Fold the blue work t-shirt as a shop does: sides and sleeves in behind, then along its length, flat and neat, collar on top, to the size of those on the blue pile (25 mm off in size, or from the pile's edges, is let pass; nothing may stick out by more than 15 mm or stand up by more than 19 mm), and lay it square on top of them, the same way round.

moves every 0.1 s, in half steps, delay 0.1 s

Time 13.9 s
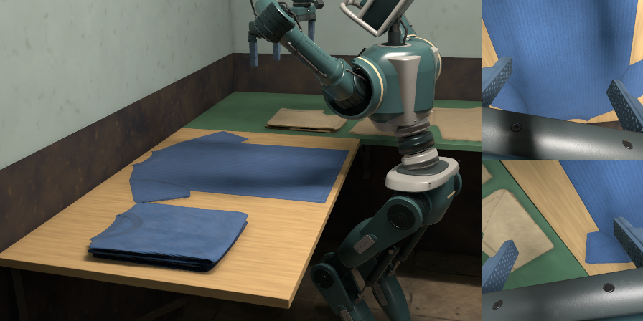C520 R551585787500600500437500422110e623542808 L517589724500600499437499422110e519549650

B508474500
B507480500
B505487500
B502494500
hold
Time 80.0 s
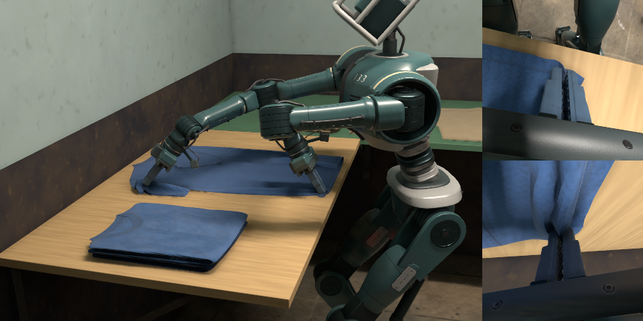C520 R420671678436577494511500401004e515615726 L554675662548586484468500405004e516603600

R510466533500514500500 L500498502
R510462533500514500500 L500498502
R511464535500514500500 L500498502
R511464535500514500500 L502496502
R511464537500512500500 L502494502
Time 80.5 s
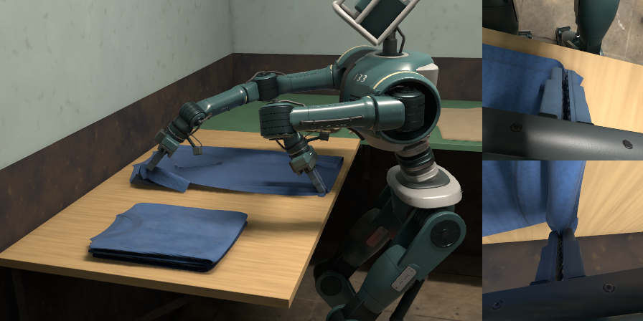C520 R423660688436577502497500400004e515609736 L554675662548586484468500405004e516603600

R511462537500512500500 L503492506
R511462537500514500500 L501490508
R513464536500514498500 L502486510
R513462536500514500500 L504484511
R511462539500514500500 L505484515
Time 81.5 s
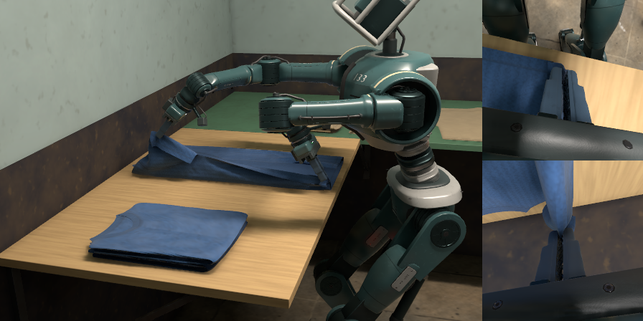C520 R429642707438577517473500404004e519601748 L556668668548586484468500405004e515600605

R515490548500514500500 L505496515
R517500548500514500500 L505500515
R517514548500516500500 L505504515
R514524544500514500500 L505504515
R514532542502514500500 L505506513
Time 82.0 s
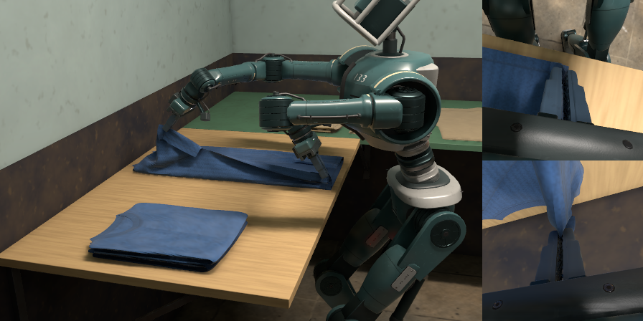C520 R433641720441577525460500408004e522600755 L558667672548586484468500405004e516600609

R514536540502514500500 L505508513
R513540538500514500500 L504510511
R513540538500514500500 L504512511
R515540536500514500500 L502512510
R513538534500514500500 L503512507
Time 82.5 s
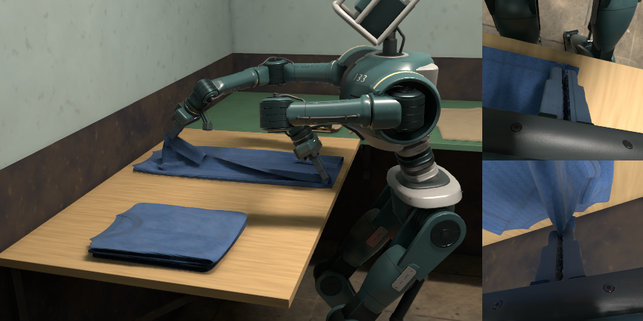C520 R437652731445577534448501415004e526604761 L559670676548586484468500405004e516602614

R513538534500514500500 L503510507
R513538534500514498500 L501510508
R513538534500514500500 L501510506
R513538534500514500500 L503510504
R512538530500514500500 L503508504
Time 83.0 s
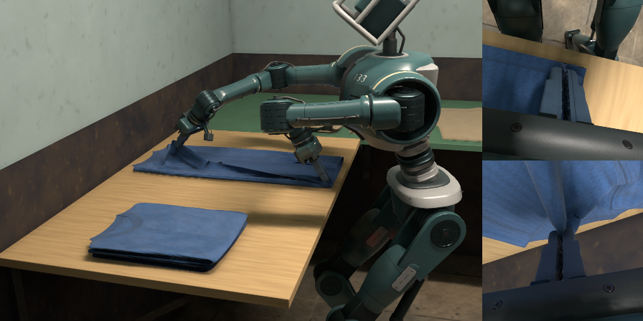C520 R440663741451577541437501422004e528608763 L559673678548586484468500405004e517604616

R511538528500512500500
R511536526500512500500 L500504502
R509530525500510500500
R508526519500508500500 L500504500
R507522515500508500500
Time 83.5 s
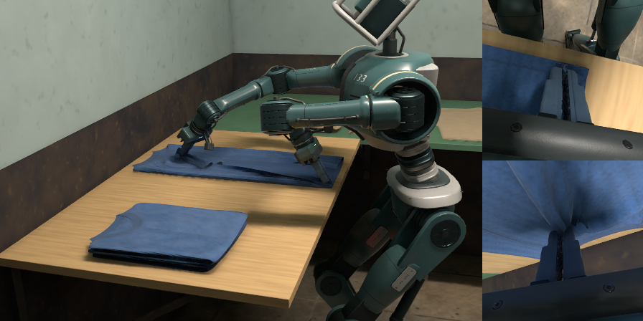C520 R443672747455577545430501429004e529612764 L560673678548586484468500405004e517605616

R506518511500506500500
R503512507500504500500
R503506506
hold
R500502502
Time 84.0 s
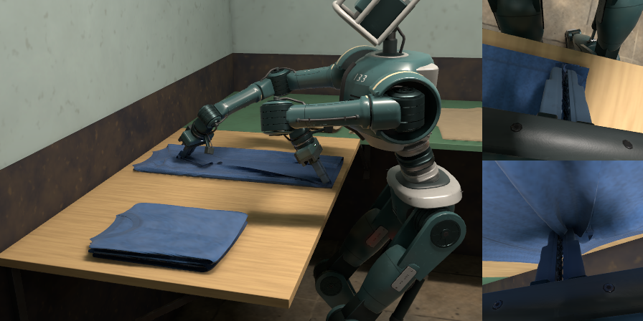C520 R444674749456577547427500431004e530613764 L560674678548586484468500405004e517605616

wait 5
L501500504
L503500506
R500500502 L503500507500500502500
R500500502500500500508 L502500510500500502507
R503500504 L502500510
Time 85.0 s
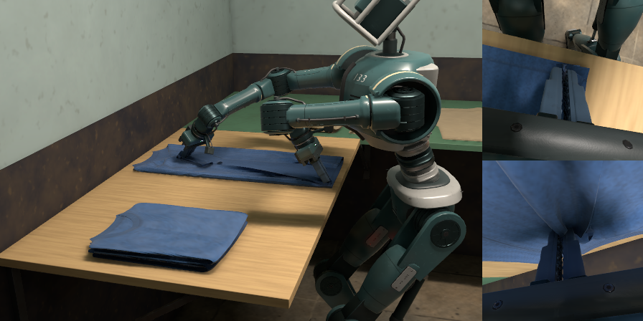C520 R444674749456577547427501431004e530613765 L560673679547587484468500405004e517605618

R505500505500500500510 L504502509502500500512
R507500505 L504502509
R507500505 L502500510500500500500
R508500509 L503500514
R512500512500500500497 L505502517
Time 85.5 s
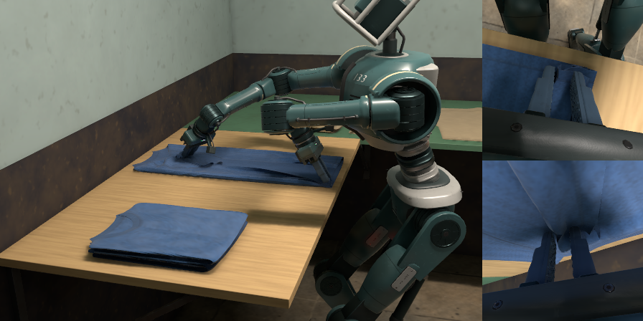C520 R446674751456577547427500431018e531613766 L561673682547587484468500405019e518605620

R515502514500500500509 L506502519
R517502515 L506500521
R517502517 L506500523
R517502517 L508500523
R517500517 L507502525
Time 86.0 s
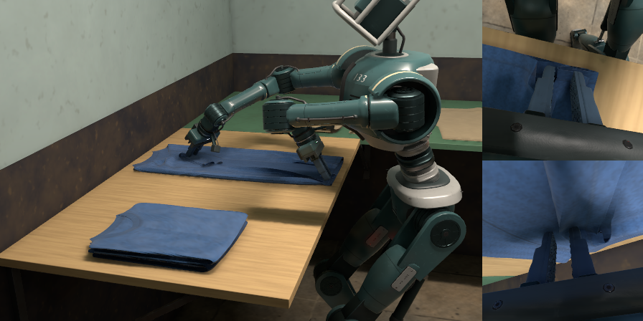C520 R450674754456577547428500431017e535612770 L562674687547587484468500405019e519606625

R519500517 L509502525e506496523
R520502519 L509502525
R517500517 L506500523
R517498517 L507498525
R519500517 L507502525
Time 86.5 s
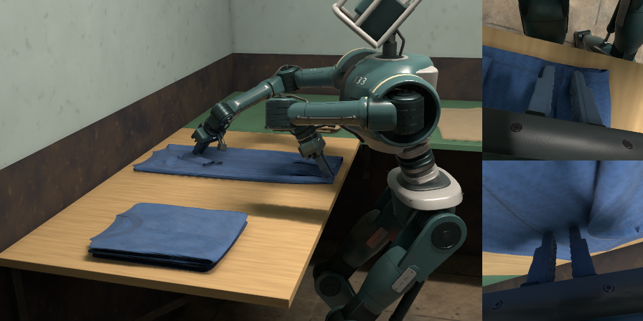C520 R454674759456577547427500431017e539613775 L564674694547587484468500405019e521606631

R519502517 L506502523
R517500515 L506500521
R515498514 L508498521e511530514
R513494514 L506494519e511554504
R512486510 L505488513e512562500
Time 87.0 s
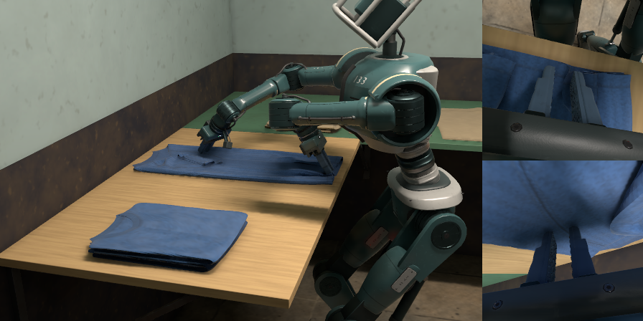C520 R459674763456577547428500431017e544612779 L566674700547587484468500405019e523610636

R510478508 L502482510e514558499
R505470505 L501474506e512542500
R502466502 L500468502e508526500
R500464500 L500464500e504512499
R498466498 L500464498
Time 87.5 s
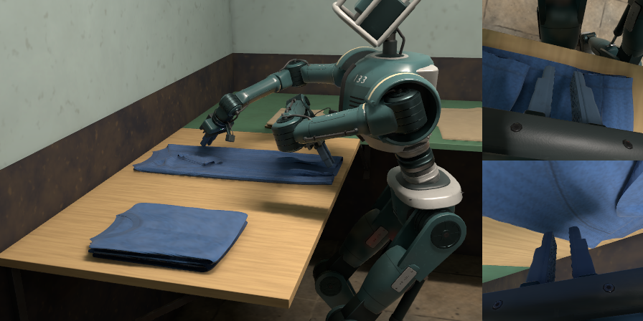C520 R461667765456577547428500431017e547608782 L567667702547587485468501405019e527623636

R498478498 L502478498
hold
L500500500
hold
hold
R497498496498504500500 L498500498
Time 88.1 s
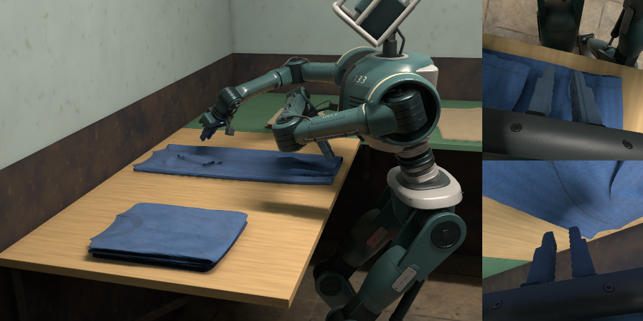C520 R461663765456577547427500431017e547607782 L567663702547587485468500405019e526622636

R497496493494510499504 L497498496
R496494489491514496500 L495498493
R493494487489518494508 L494498491
R491494483487522494500 L492496487
R492492479484526493504 L491496485
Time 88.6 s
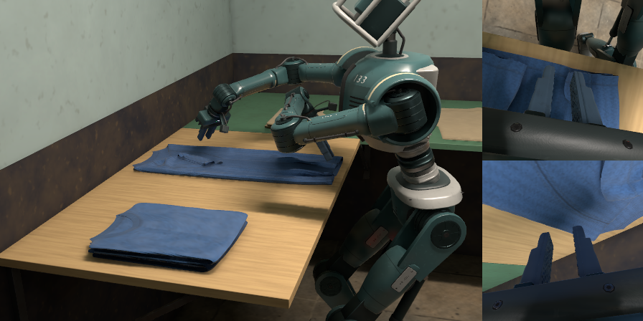C520 R459662762466582545418498442025e542607778 L565662700547587485468501405019e525622634

R492492477482528491500 L491496485498500498500
R492492477480530492504 L491496485
R491492475480530492500 L491496485
R491494475482530493504 L493496485
R491496475482530493500 L491498485
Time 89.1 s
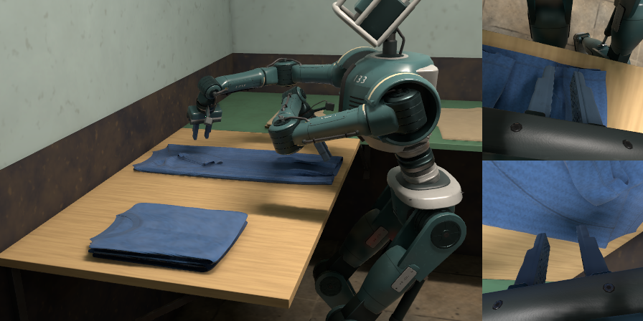C520 R457660756482591538407497465036e535607772 L563661696548586484468500405019e524622631

R493496475480530492504 L491498485
R493498475480530494500 L491498483
R493500475483530495505 L491498483e490490481
R491502475484530499500 L493500483e491488483
R491500475484530503504 L493500485
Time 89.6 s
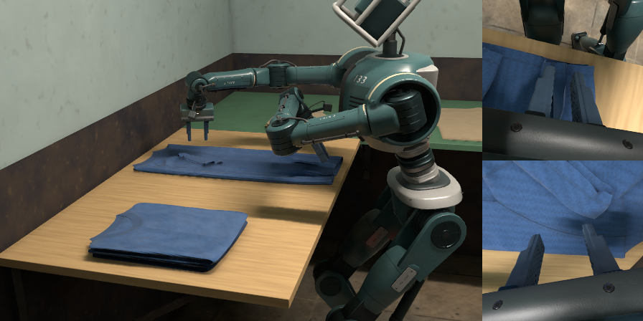C520 R456659749497597525400499493046e528607764 L561661692548586484468500405019e522621627

R491500475485532505500 L493500485
R491502475485532507504 L493500485
R489502476487532507500 L491500483
R491502475487532505504 L491500483
R491504475485532505500 L493500483
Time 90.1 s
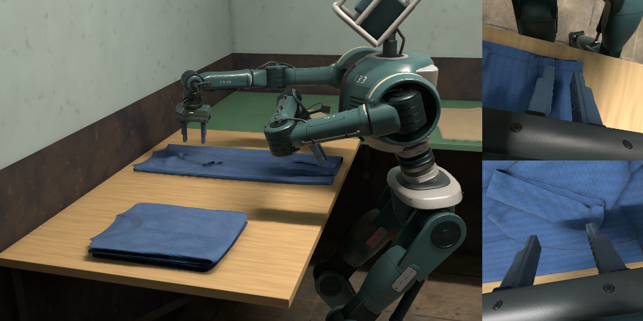C520 R453660742498599512403495523057e526608761 L558661688548586484468500405019e521620623

R492504477485532505504 L493502485
R490504478485532507500 L493502485
R489504476485532507504 L493502483
R492506477485532505500 L493502483
R492506477487530505503 L493502485
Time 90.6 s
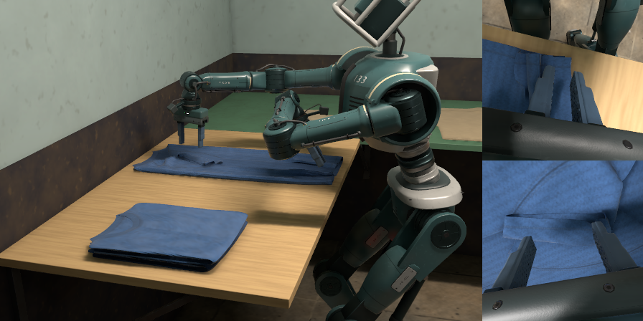C520 R451661735495600498416497555066e526611760 L556661683548586484468500405019e520621617

R492506481489528504500 L495502487
R495506483491522504500 L496502489
R496506489493516503500 L497502493
R497504493494512503500 L497500494
R497500496496506501500 L499500496
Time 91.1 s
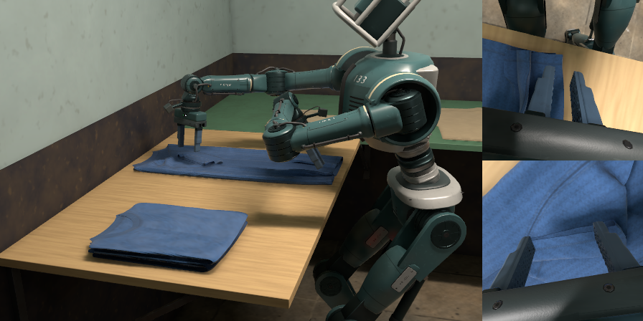C520 R449663731490599491429499570069e526613760 L555662680548586484468500405019e519621615

R500500498
hold
hold
R498504500 L502506502500500500497
R496510501 L507510503500500500494
R494518501 L511516504
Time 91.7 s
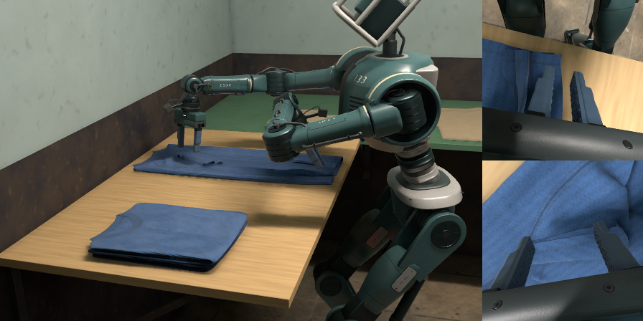C520 R449663731491599490429500570069e526613759 L556663680548586484468500405014e519622615

R494520501 L511520504500500500496
R494522501 L511524504
R494522501500500502500 L511524502
R496522501 L509522502
R498522502 L507524503
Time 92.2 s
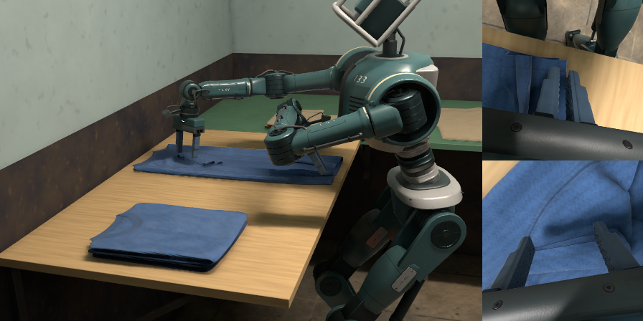C520 R447669731490599490429500570069e526615758 L559668681548586484468500405009e521625615

R500522502 L507524503
R500520502 L507524503500500500503
R502516502 L505520503500500502503
R503512504 L502516502500500502494
R503508506 L500508498
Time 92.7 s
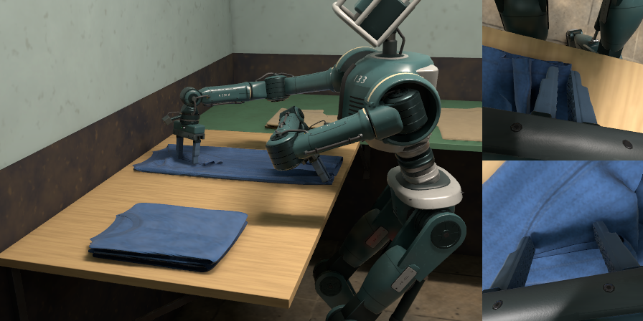C520 R448674732490599490429500570069e526617758 L560674682547587484468500405012e522627616

R505504507 L499504496
R508502511 L499500492
R508500513 L496500489500500500505
R511500516 L495500485
R513502516 L495500485
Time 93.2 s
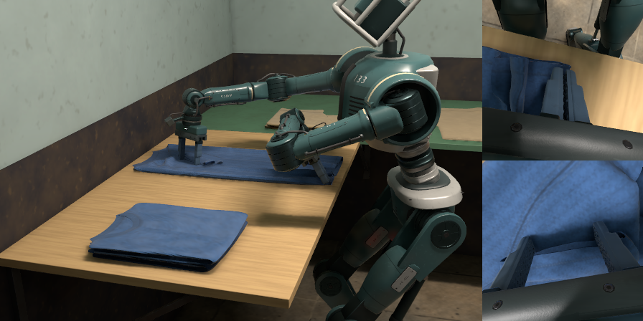C520 R449675734490599490429499570069e528618761 L559675680547587484468500405004e521628614

R514502518 L495500485500500500497
R511500516 L495500485
R511498516 L495500485500500500507
R512500518 L496500489
R514500518 L497498493
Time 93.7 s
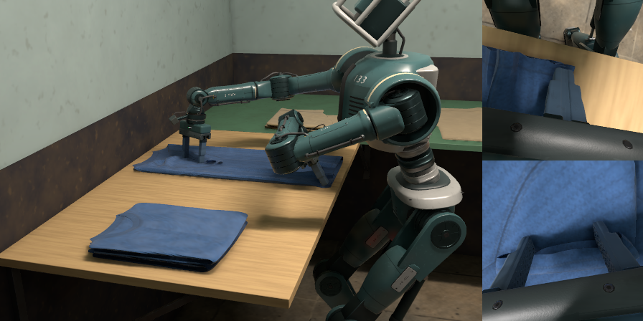C520 R452675738490599490429499570069e531618764 L558675676547587484468500405000e521628610

R514502518 L497496494
R513500516 L500492498
R511500516 L500490500
R511500516 L499492504
R512500518 L498496509
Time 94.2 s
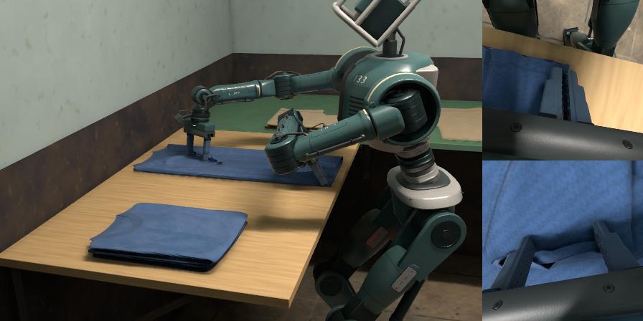C520 R456675744490599490429500570069e535618769 L558673675547587484468500405004e520627609

R512500518 L495498515
R513500516 L494500520
R513500516 L496500523
R512502518 L500500522
R512502518 L502502522
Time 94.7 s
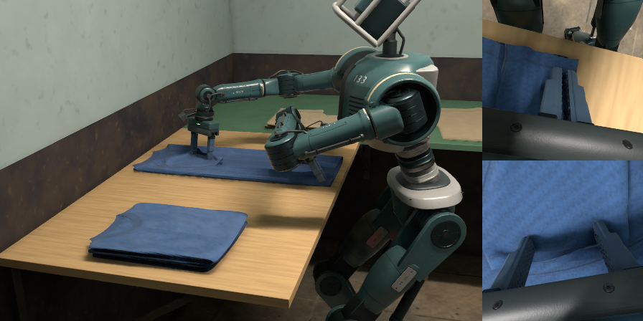C520 R459675748490599490429500570069e539618773 L557673680547587484468500405004e521626614

R511500516 L502502522500500500497
R511500516 L504502524
R514500518 L506502523500500500507
R513500516 L506502521
R511500516 L506500521
